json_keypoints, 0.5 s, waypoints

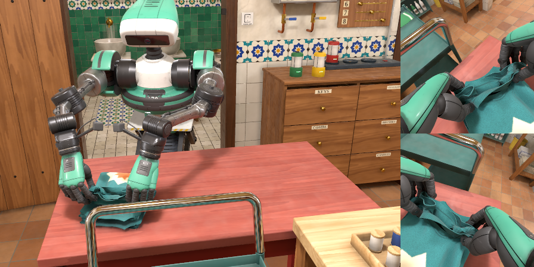R 699 -73 75, -34 27 -90, 94 8 -33, 4, tips 15 39 123, 21 58 125, 4 58 126, -12 52 122, -28 54 109. L 701 47 72, -35 -25 -90, -94 10 34, 5, tips 16 -37 124, 21 -57 126, 4 -57 125, -13 -53 121, -28 -55 109. Base. Camera 1659 329 644, -93 -9 -36, -9 100 -1
{"right": {"points": [740.1, -105.1, 182.7, 687.9, -74.1, 78.5, 710.5, -72.2, 70.5], "thumb": [15.2, 39.2, 123.3], "index": [21.5, 58.2, 125.2], "middle": [4.0, 58.5, 125.6], "ring": [-12.4, 52.1, 121.8], "little": [-28.0, 54.2, 109.0]}, "left": {"points": [743.5, 77.0, 180.6, 689.7, 48.0, 76.5, 712.9, 45.6, 68.2], "thumb": [15.7, -37.5, 124.2], "index": [21.5, -57.3, 125.9], "middle": [3.7, -57.2, 125.3], "ring": [-12.9, -53.3, 121.4], "little": [-27.9, -55.3, 108.9]}, "base": [0.0, 0.0, 0.000]}

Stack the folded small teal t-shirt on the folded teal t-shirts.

{"right": {"points": [739.0, -104.2, 184.0, 686.6, -74.2, 78.3, 726.5, -71.0, 67.5], "thumb": [15.0, 27.8, 124.5], "index": [21.3, 63.9, 125.4], "middle": [4.0, 64.0, 125.3], "ring": [-12.4, 63.8, 121.3], "little": [-27.6, 65.5, 109.0]}, "left": {"points": [741.7, 76.2, 181.5, 687.1, 47.7, 76.3, 728.7, 43.4, 64.8], "thumb": [14.7, -27.7, 124.4], "index": [20.7, -65.6, 125.0], "middle": [4.1, -65.2, 125.4], "ring": [-12.9, -64.2, 121.4], "little": [-27.8, -66.2, 108.9]}, "base": [-0.1, 0.1, 0.000]}
